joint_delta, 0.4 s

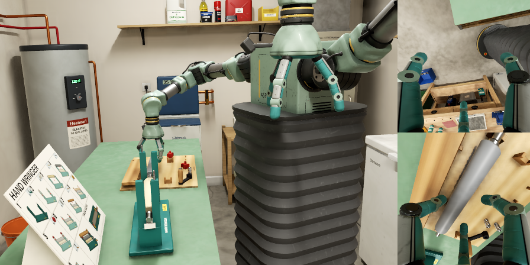R joints 59 82 -83 99 -121 79 16, 364 -523 81, 0 0 -100, -94 33 0, 74, tips 0 -45 146, 39 23 146, -39 23 146. L joints 4 125 6 118 -85 99 -94, 317 411 427, 0 0 -100, 0 -100 0, 142, tips 0 82 147, 71 -41 147, -71 -41 147. Torso joints 505. Base. Camera 747 994 539, -36 -91 -22, -93 37 -3

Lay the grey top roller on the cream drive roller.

R453468489454515429521490t500508500i494496500m507496500 L501500500500500500500500 B500500500
